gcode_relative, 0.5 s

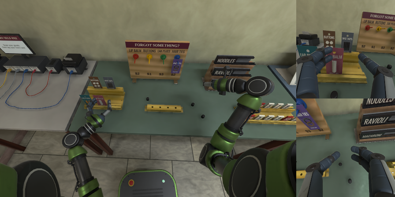R 551 -370 203, 70 -6 -71, -9 -100 0, 26, tips 0 -22 145, 12 21 146, -12 21 146. L 518 241 121, 99 -11 3, -11 -99 -1, 64, tips 0 41 146, 12 -40 147, -12 -40 147. Base. Head -3 54. Camera 105 -4 703, 59 -3 -81, -5 -100 0

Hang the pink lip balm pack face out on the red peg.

T1 G91 G1 X0.0 Y0.0 Z0.0 A0.0 B0.0 C0.0 S26.6
T2 G91 G1 X6.9 Y19.2 Z-6.3 A0.1 B-0.5 C0.1 S63.4
